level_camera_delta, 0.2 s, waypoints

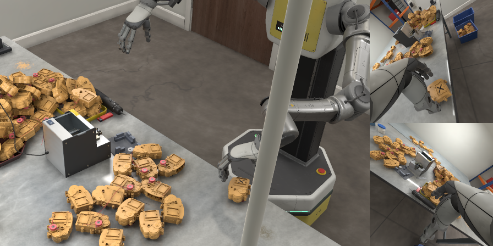R -115 906 1741, 0 100 0, -67 0 -74, 104, tips 9 -10 133, 25 112 135, 7 113 135, -11 113 131. L 245 1052 1190, 7 100 -5, 96 -8 -28, 76, tips 11 -5 134, 24 -97 135, 6 -97 135, -11 -98 131. Camera 1116, 4 59 81, 100 -7 0

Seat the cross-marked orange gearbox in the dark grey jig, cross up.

R500500500 L500517500t500500500i500500500m500500500r500501500
